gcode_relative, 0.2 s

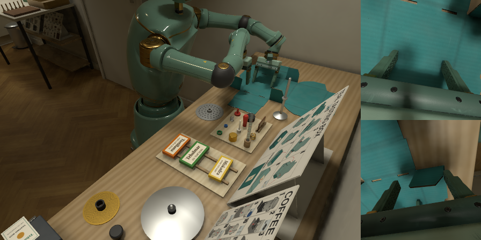R 478 2 60, 8 3 -100, -95 30 -6, 86. L 591 83 18, -11 -37 -92, -96 29 0, 86. Base. Camera 625 -1055 666, -32 70 -63, 93 37 -6

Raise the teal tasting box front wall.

T1 G91 G1 X-7.0 Y0.0 Z-5.2 A-0.2 B-0.3 C0.7 S85.9
T2 G91 G1 X-0.3 Y-0.3 Z-3.3
